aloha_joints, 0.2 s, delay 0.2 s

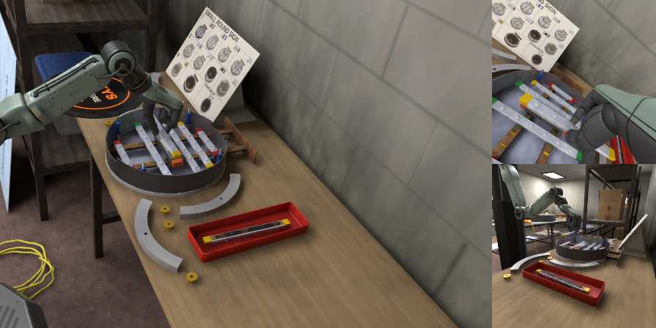R joints -27 14 106 -1 -83 1, 585 273 147, 1 -1 -100, 91 42 0, 3, tips 19 42 148, 21 74 150, 9 54 76, -13 52 68. Torso joints 708. Base. Camera 686 -879 908, 11 80 -59, 99 -2 16
[-0.470, 0.248, 1.848, -0.025, -1.449, 0.025, 0.03, 0.019, 0.042, 0.148, 0.021, 0.074, 0.150, 0.009, 0.054, 0.076, -0.013, 0.052, 0.068, 0.708, 0.000, 0.000, 0.000]

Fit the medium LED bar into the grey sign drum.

[-0.463, 0.250, 1.844, -0.018, -1.448, 0.019, 0.00, 0.025, 0.076, 0.133, 0.028, 0.039, 0.134, 0.008, 0.054, 0.076, -0.013, 0.052, 0.068, 0.708, -0.046, -0.001, 0.043]
